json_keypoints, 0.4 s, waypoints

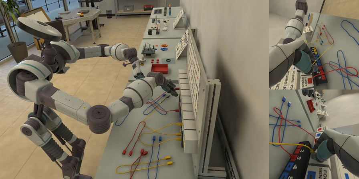R 890 116 1037, 63 2 -77, 4 100 6, 1, tips 21 43 153, 24 73 155, 9 56 79. L 684 196 1078, 64 -5 -77, 0 100 -6, 9, tips 21 -37 153, 23 -78 155, 9 -54 93. Base. Camera 837 -1181 1830, -15 85 -50, 99 14 -6
{"right": {"points": [814.3, 113.4, 1129.8, 889.8, 105.6, 1036.3, 890.6, 126.4, 1037.6], "thumb": [20.7, 43.0, 153.0], "index": [24.0, 73.1, 154.7], "middle": [9.0, 55.6, 78.7]}, "left": {"points": [607.6, 202.1, 1169.7, 684.4, 210.5, 1076.7, 684.4, 182.0, 1078.5], "thumb": [21.3, -37.4, 153.2], "index": [23.3, -78.5, 154.5], "middle": [8.7, -54.2, 93.0]}, "base": [0.0, 0.0, 0.000]}

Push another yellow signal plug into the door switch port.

{"right": {"points": [818.4, 114.4, 1129.9, 894.0, 107.0, 1036.4, 894.8, 127.0, 1037.7], "thumb": [22.7, 53.1, 150.1], "index": [25.4, 63.9, 151.9], "middle": [9.0, 54.7, 79.3]}, "left": {"points": [607.7, 202.2, 1169.7, 684.5, 210.2, 1076.8, 684.5, 182.4, 1078.5], "thumb": [21.4, -37.5, 153.2], "index": [23.9, -77.8, 154.4], "middle": [8.7, -53.7, 92.6]}}
